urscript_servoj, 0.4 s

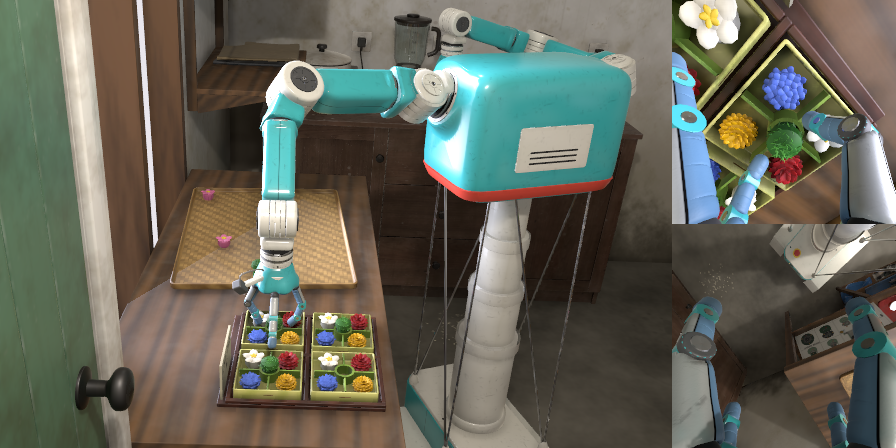R joints 91 19 -57 98 92 -105 7, 353 21 280, 0 0 -100, 0 100 0, 126, tips 0 -73 123, 72 0 123, 0 72 123, -72 0 123. L joints -45 98 -93 79 -112 -52 87, -262 678 48, 1 0 -100, 31 95 1, 47, tips 0 30 124, 93 0 111, 0 -30 124, -95 0 110. Torso joints 471. Base. Camera -1352 978 792, 84 -32 -43, -33 -94 5
servoj([1.5806, 0.3351, -0.9994, 1.7130, 1.6144, -1.8389, 0.1178]) # right
rq_move(0) # right
set_thumb([0.000, -0.073, 0.123]) # right
set_index([0.072, 0.000, 0.123]) # right
set_middle([0.000, 0.072, 0.123]) # right
set_ring([-0.072, 0.000, 0.123]) # right
servoj([-0.7932, 1.7033, -1.6150, 1.3825, -1.9580, -0.9116, 1.5260]) # left
rq_move(161) # left
set_thumb([0.000, 0.030, 0.124]) # left
set_index([0.093, 0.000, 0.111]) # left
set_middle([0.000, -0.030, 0.124]) # left
set_ring([-0.095, 0.000, 0.110]) # left
set_torso([0.471])
set_base([0.000, 0.000, 0.0000])

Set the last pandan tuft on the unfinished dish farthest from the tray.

servoj([-0.8111, 1.7361, -1.6231, 1.4088, -1.9546, -0.9379, 1.5209]) # left
rq_move(160) # left
set_index([0.096, 0.000, 0.110]) # left
set_ring([-0.096, 0.000, 0.108]) # left
